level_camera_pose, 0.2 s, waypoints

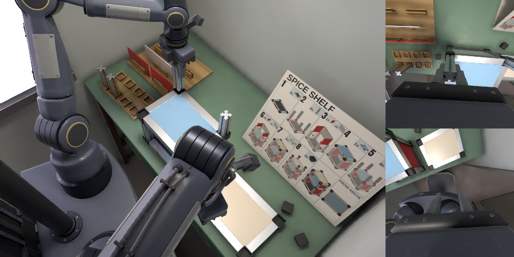R 15 601 194, 0 100 0, 41 0 -91, 42. L -45 704 658, 0 100 0, 64 0 -77, 25. Base. Camera 1746, 0 85 53, 100 0 0
R504650298500600500541500409042 L489676414500600500564500423025 B500500500

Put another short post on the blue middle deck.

L489678414500600500564500423000
